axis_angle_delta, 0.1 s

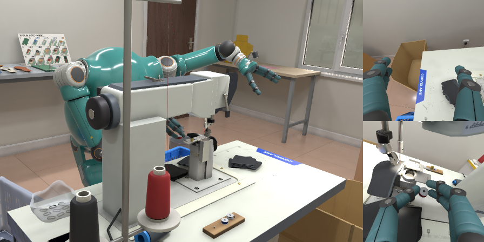R 499 -21 173, 91 -1 -42, 15 -93 34, 13, tips 0 -15 145, 12 13 146, -12 17 147. L 564 393 330, 80 25 -55, 11 -96 -27, 126, tips 0 75 145, 12 -74 147, -12 -74 147. Base. Camera 1416 -832 586, -71 64 -29, 65 76 6

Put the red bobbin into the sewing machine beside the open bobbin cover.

right position: 0.2 2.8 0.8; rotation: 0.13 -0.97 0.22 6.9; gripper: 1.1; thumb: 0.0 0.2 -0.1; index: 0.0 0.0 0.0; middle: 0.0 -0.3 -0.1
left position: 0.0 0.0 0.0
base: 0.0 0.0 0.0
